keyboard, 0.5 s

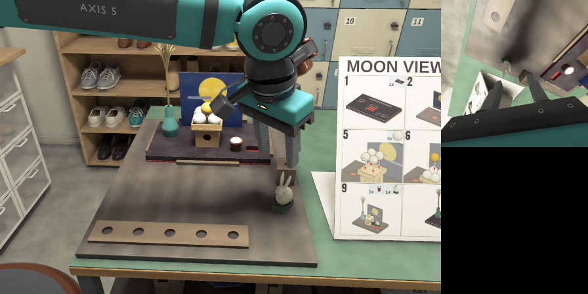R 96 307 478, 17 97 16, -67 0 75, 51. Camera 433, 0 53 85, 100 0 0

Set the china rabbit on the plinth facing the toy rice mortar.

> d4 f8 s9 q2
